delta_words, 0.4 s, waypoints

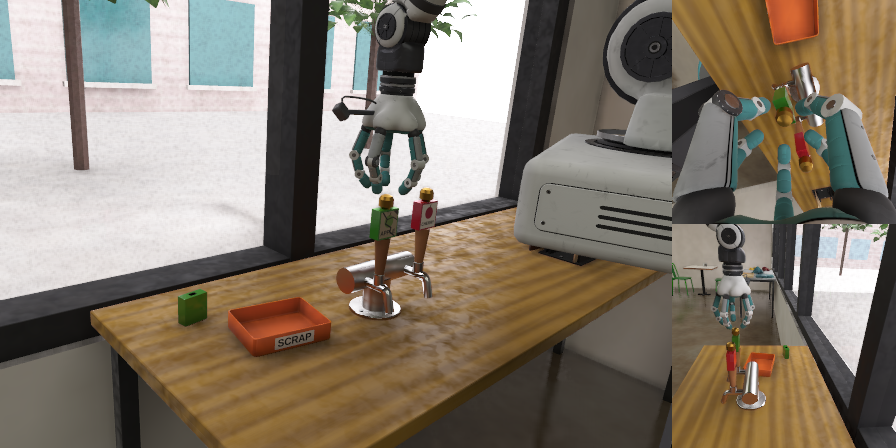R 104 187 914, 0 100 0, 54 0 84, 57, tips 0 -39 147, 34 -11 147, 21 29 147, -21 29 147, -34 -11 147. Base. Camera 464, 2 28 96, 100 -7 0

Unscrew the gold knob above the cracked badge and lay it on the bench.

R down 15 away 1 cw 49 close 14t500509499i492503498m495492498r506492498l509502498 B500499500
